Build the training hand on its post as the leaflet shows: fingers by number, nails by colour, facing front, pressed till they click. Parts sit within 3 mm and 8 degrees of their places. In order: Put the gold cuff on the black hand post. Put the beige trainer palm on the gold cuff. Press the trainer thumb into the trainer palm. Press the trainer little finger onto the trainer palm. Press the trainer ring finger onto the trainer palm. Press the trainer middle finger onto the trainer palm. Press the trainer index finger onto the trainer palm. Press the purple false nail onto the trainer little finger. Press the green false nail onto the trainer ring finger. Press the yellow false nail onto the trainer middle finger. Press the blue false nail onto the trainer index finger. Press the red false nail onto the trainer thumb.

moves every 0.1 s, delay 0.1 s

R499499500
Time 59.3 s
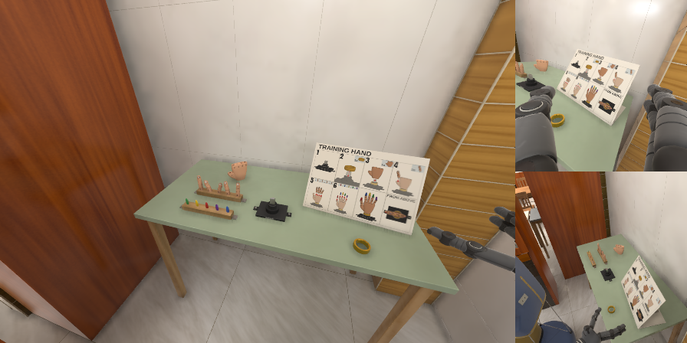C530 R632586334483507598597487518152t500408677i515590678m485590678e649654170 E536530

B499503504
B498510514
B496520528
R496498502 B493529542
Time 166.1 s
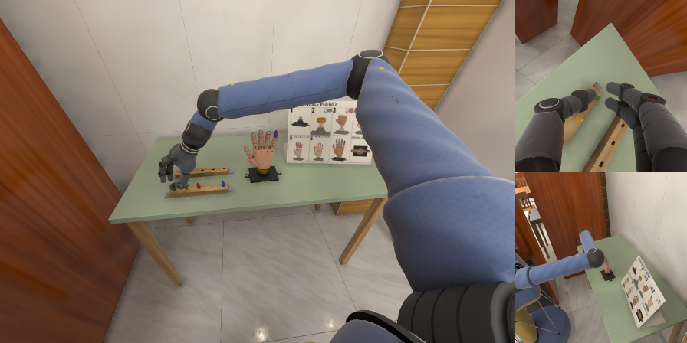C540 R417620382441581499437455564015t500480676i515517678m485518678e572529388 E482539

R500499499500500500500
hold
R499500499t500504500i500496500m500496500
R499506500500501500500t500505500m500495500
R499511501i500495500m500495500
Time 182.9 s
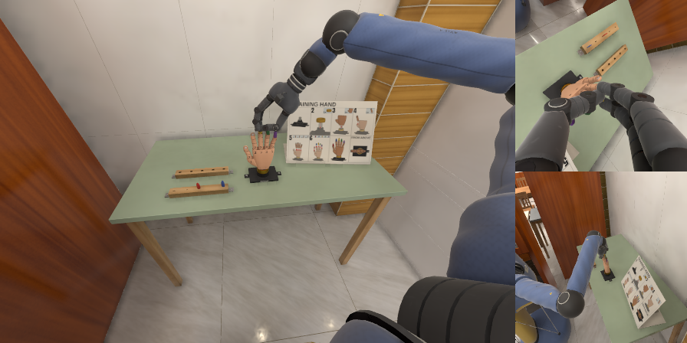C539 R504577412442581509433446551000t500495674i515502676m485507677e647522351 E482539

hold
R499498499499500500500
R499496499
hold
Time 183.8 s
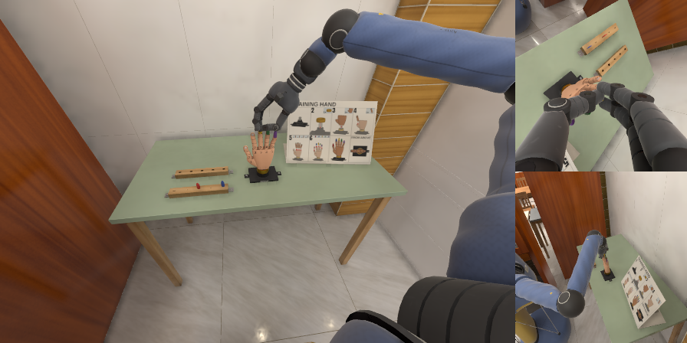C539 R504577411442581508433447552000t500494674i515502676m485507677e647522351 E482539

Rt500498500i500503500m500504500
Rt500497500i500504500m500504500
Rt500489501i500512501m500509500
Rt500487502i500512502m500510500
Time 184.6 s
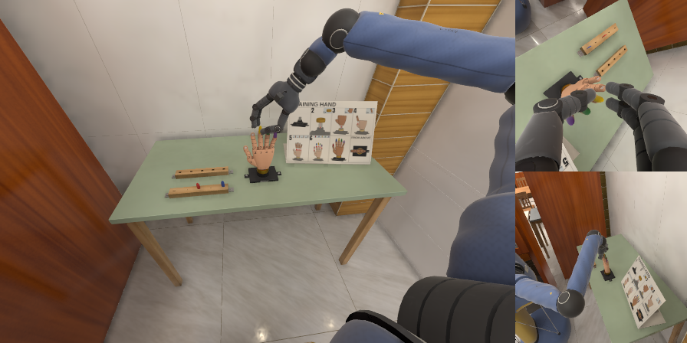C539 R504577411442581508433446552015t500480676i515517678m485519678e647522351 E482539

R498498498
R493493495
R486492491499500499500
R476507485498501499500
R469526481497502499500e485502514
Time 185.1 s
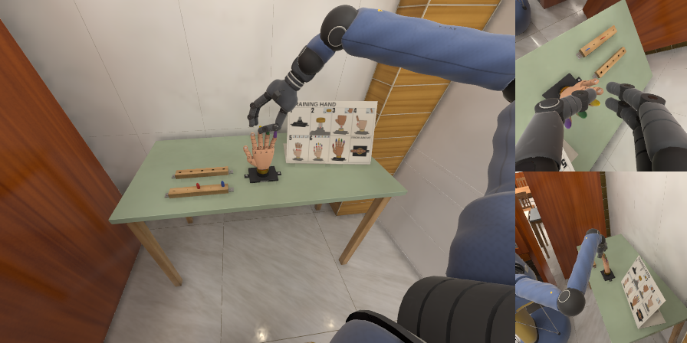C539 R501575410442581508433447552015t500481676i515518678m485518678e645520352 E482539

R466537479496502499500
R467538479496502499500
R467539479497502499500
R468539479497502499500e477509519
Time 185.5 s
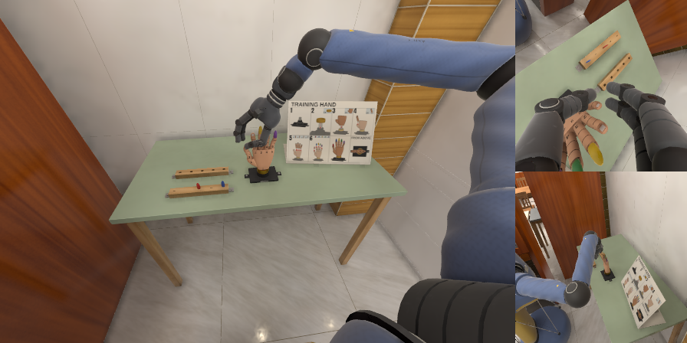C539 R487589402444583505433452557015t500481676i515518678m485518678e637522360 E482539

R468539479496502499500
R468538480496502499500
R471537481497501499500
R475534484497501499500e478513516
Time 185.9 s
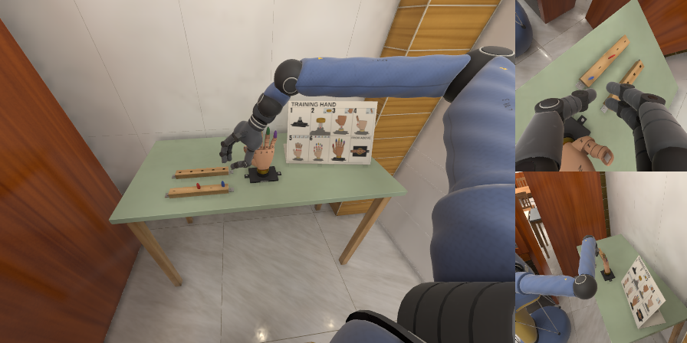C539 R474607393446584502434457561015t500481676i515518678m485518678e625526369 E482539

R482528488
R488521492499501500500
R495511495
R498503498
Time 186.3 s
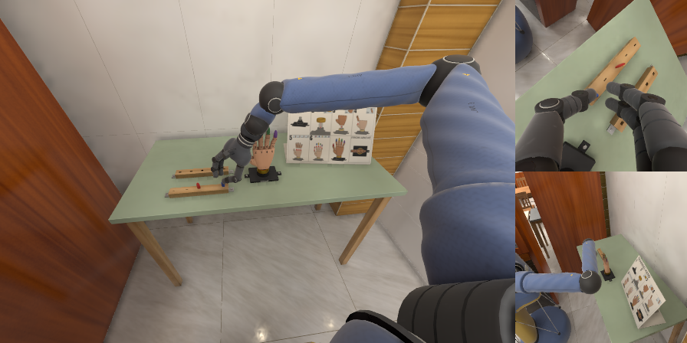C540 R466620388447585500434460564015t500481676i515518678m485518678e616530375 E482539

hold
hold
R499506499t500505500i500495500m500495500
R499512499
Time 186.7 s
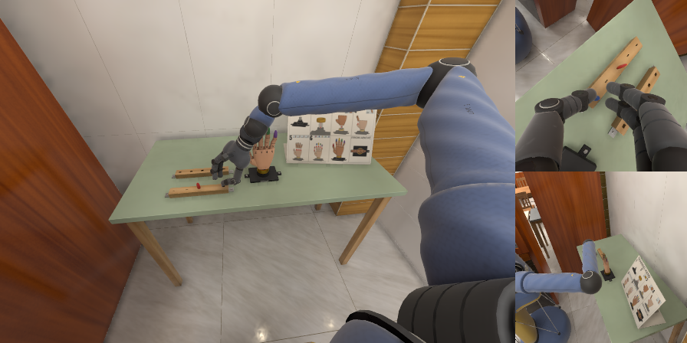C539 R465621388447585500435459564015t500481677i515518678m485518678e616531375 E482539

R499510499t500505500i500494500m500495500
Rt500505500i500494500m500495500
Rt500505500i500494500m500495500
Rt500505500i500495500m500495500
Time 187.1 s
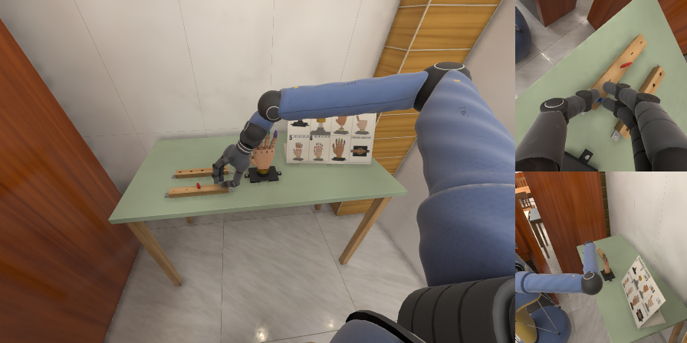C540 R465625388447585500434459564001t500488677i515511678m485512678e615534376 E482539

Rt500501500i500498500m500499500
Rt500509496i500492497m500493497
Rt500519489i500484492m500484492
Rt500528483i500478488m500477488
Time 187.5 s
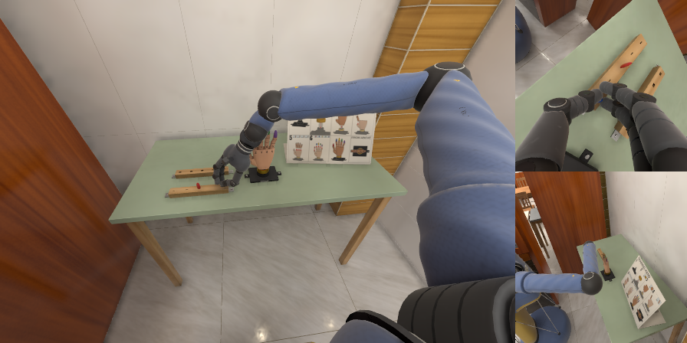C539 R465625388447585500435459564000t500493675i515505677m485508677e616533376 E482539

hold
hold
R503487501t500523486
R508475504501500500500m500478489e511486492
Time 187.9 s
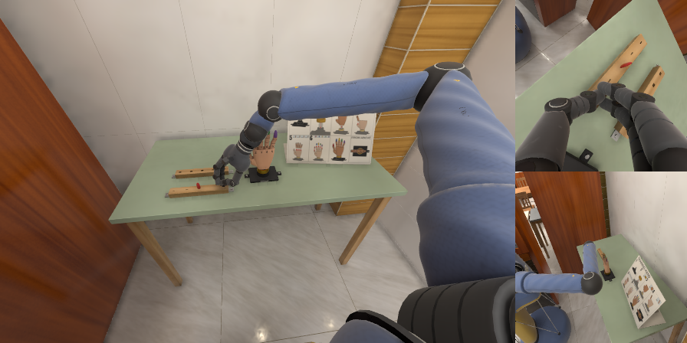C540 R465624388447585500434459564000t500495674i515503676m485507677e616533376 E482539

R515465508502499500500
R520460511503498500500
R524457514504498499500
R525457515504498499500e521485483
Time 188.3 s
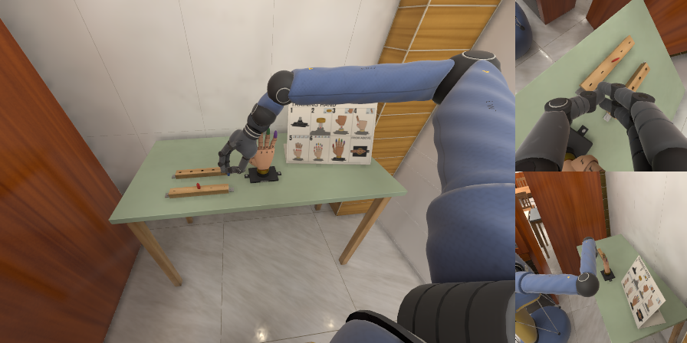C539 R473610392447585502434457561000t500495674i515503676m485507677e622527371 E482539

R526457515504498500500e522485481
R526458515504497500500e522487481
R526458515504497499500e519488483
R525458515504498499500e517490484
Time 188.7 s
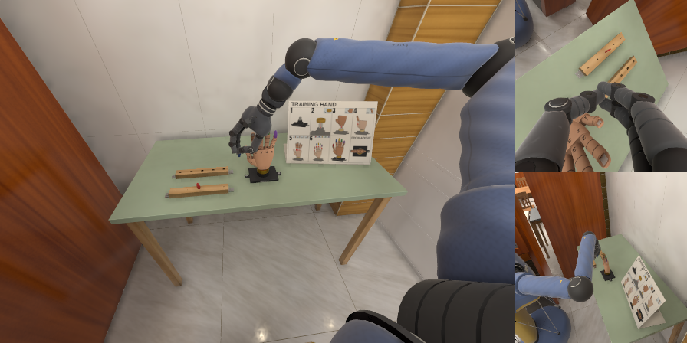C539 R484591399446584505432453556000t500495674i515503676m485507677e632520363 E482539

R523462514504498499500e516490485
R521468513504499499500
R516477513502499500500
R511488511
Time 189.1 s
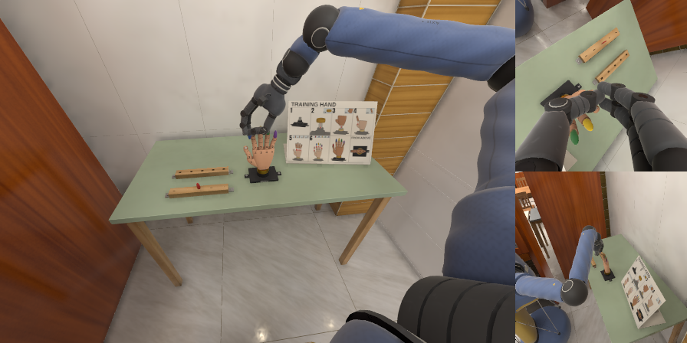C539 R494577406446584509430450552000t500495674i515503676m485507677e638516357 E482539

R506495507
R502498502501500499500
hold
R499498498
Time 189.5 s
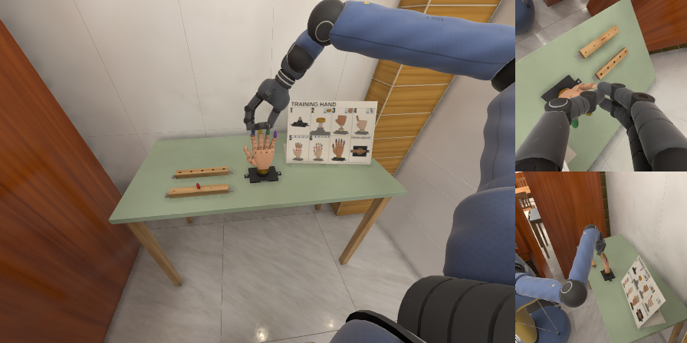C539 R497575409446584509430450551000t500495674i515503676m485507677e640516355 E482539

hold
hold
R499500499
R498500501501500501500
R498501502
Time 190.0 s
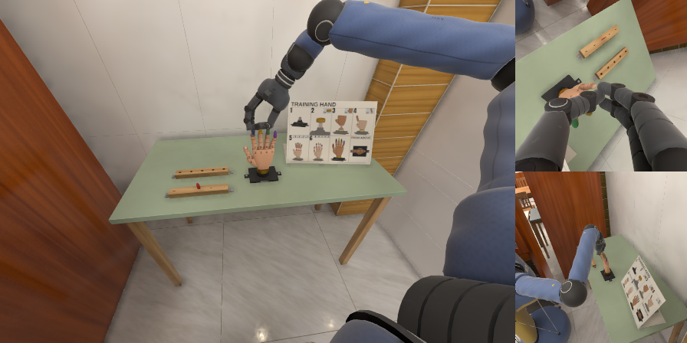C539 R497575409447584509430450551000t500495674i515503676m485507677e639516355 E482539

R499501501500500501500
R499501500
R499501499
R499502499
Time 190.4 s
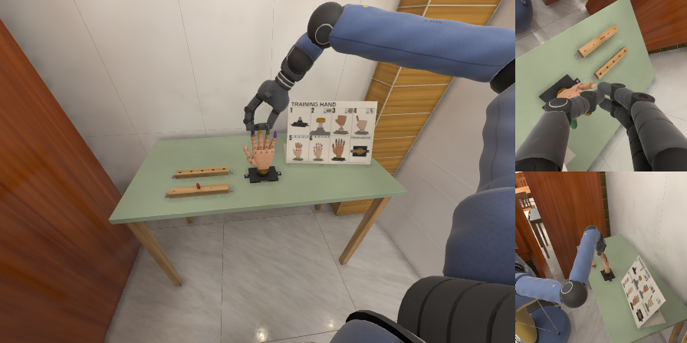C539 R496576410445583509431449551000t500495674i515503676m485507677e640517356 E482539

R499503499t500524485m500479489
R499504500
R500504499
R500504499
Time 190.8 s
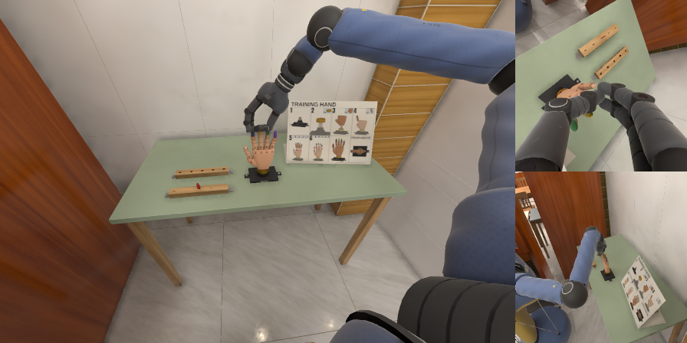C539 R496578410445583509431449551000t500495674i515503676m485507677e640518356 E482539

R499504499
R499506498
R499508498
R500509499
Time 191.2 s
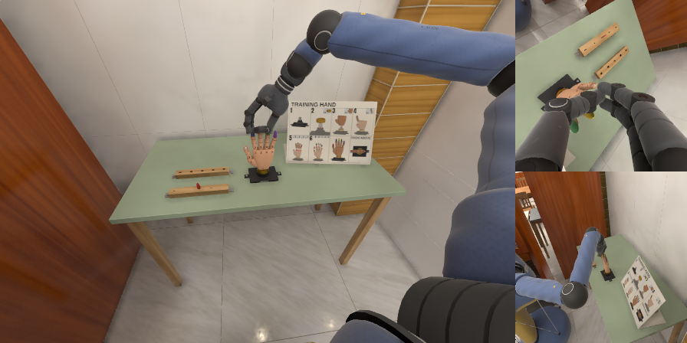C539 R496579410445583509431449551000t500496673i515503676m485507677e640519356 E482539

R500510499
R499499499500500500500
hold
hold
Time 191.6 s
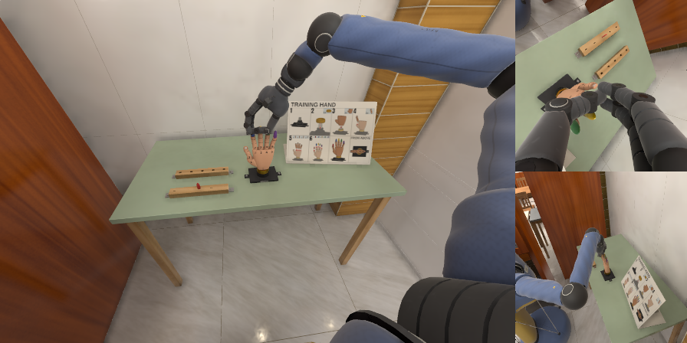C539 R496580411445583510431448550000t500497673i515503676m485508677e641520356 E482539

hold
hold
hold
R499497499
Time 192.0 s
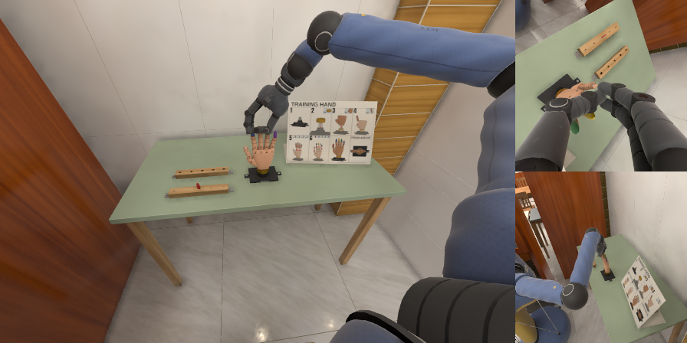C539 R496579410445583510431448551000t500497673i515503676m485508677e640519356 E482539

R499496499
R499496498
hold
R499496498500500500500
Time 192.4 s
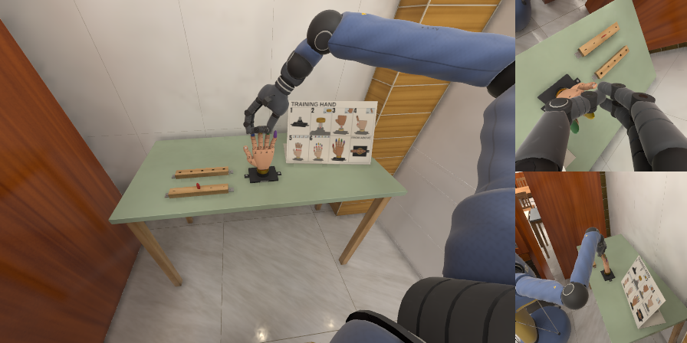C540 R496579410445583509431449551000t500497673i515503676m485507677e640519356 E482539

hold
Rt500522487
R499497498t500514492i500489494m500486493
R499498498t500497499i500503499m500500498
Rt500486503i500514502m500509501
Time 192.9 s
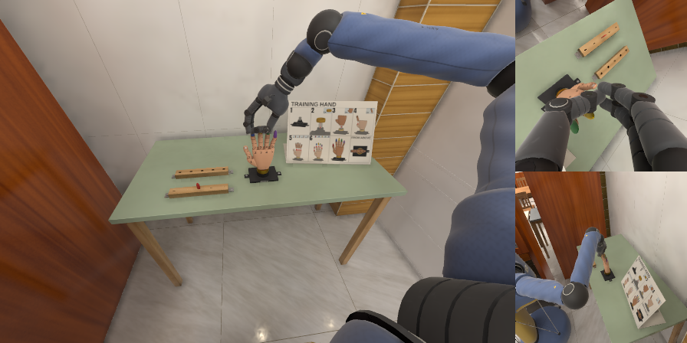C540 R496579410445583509431449551000t500496674i515504676m485507677e640519356 E482539

R498498498t500484503i500514502m500511501
R491499494t500484504m500511501
R480502490499501500500t500494501m500505500
R470511487498501500500t500499500m500501500e481499514
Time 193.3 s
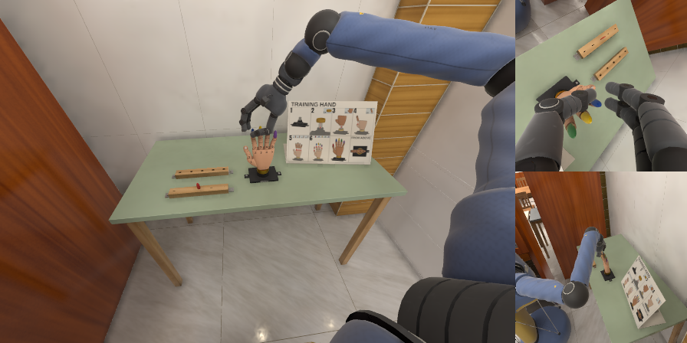C539 R493579409445583509431449551016t500479677i515517678m485519678e639519357 E482539

R464522484497501500500t500502500e478502517
R461528481497502500500e477507519
R461529481497502501500m500499500e475511520
R461529481496502501500e474511520
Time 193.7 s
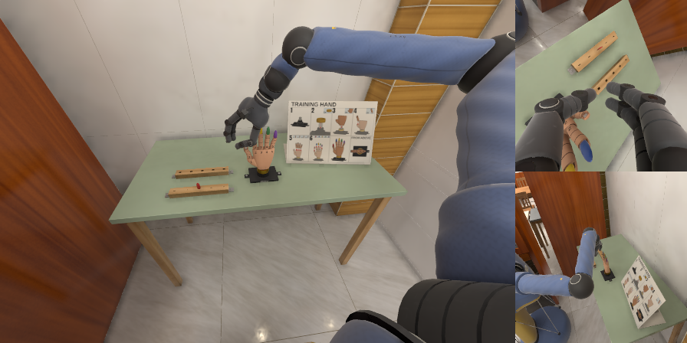C539 R478589402446584507432452555015t500480677i515518678m485519678e629519364 E482539

R462530482496502501500e472512520
R462530481497502501500e471512519
R462530481497501501500e470514519
R461530481496501501500e468516519
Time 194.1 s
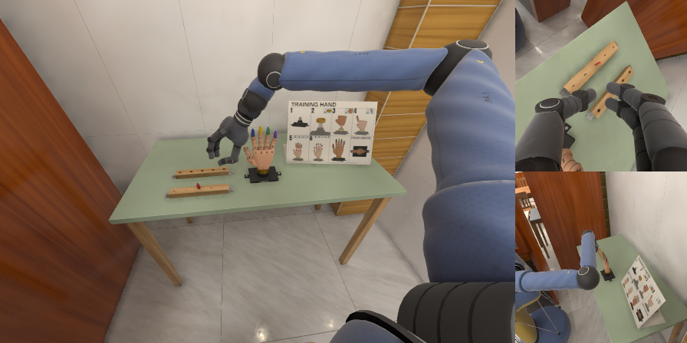C539 R461603394445584504434454559015t500481677i515518678m485518678e616522373 E482539

R462529482496502501500e468517518
R465528483497502501500e470518516
R470525485498501501500e474517513
R478521489499501501500
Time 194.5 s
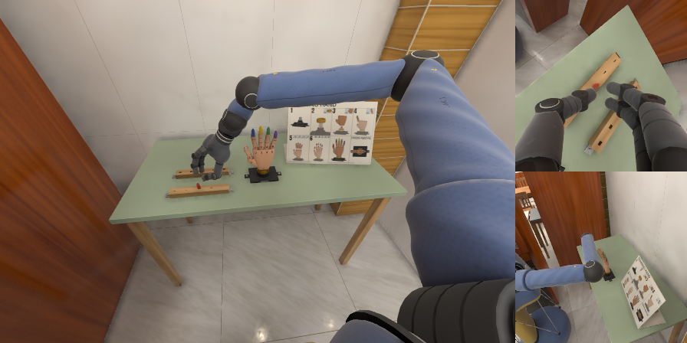C540 R446616387445584500435458563015t500481677i515518678m485518678e601528381 E482539

R486517492499501501500
R492509495
hold
hold
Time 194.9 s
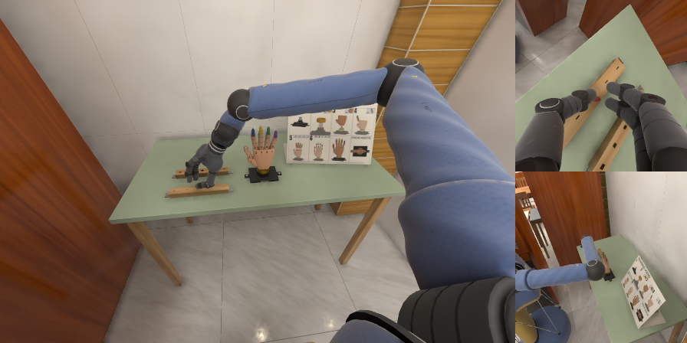C540 R441622385445583499436458564015t500480677i515518678m485518678e594533384 E482539

hold
R500504499t500505500i500496500m500496500
R500510500501500500500i500495500
R500508500t500506500i500495500m500495500
Rt500506500i500495500m500495500
